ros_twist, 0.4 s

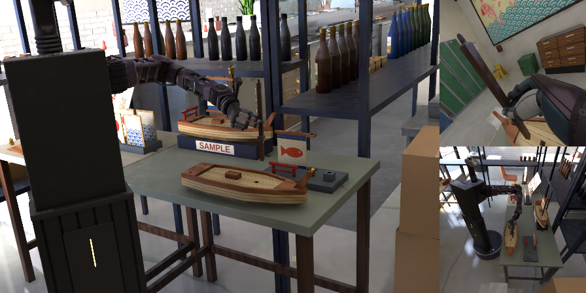R -97 -559 253, -66 -62 -42, -68 73 0, 8, tips 14 26 105, 20 46 106, 6 46 105, -9 36 47, -18 35 43. Base. Camera -1334 80 629, 88 -36 -30, -40 -91 -8

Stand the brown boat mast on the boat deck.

twist: {linear: {x: 0.011, y: 0.047, z: -0.108}, angular: {x: 0.00, y: -0.01, z: -0.43}}
gripper: {position: 0.000}
thumb: {thumb_x: 0.000, thumb_y: 0.000, thumb_z: 0.000}
index: {index_x: 0.000, index_y: 0.000, index_z: 0.000}
middle: {middle_x: 0.000, middle_y: 0.000, middle_z: 0.000}
ring: {ring_x: 0.000, ring_y: 0.000, ring_z: 0.000}
little: {little_x: 0.000, little_y: 0.000, little_z: 0.000}
cmd_vel: {linear: {x: 0.000, y: 0.000}, angular: {z: 0.000}}
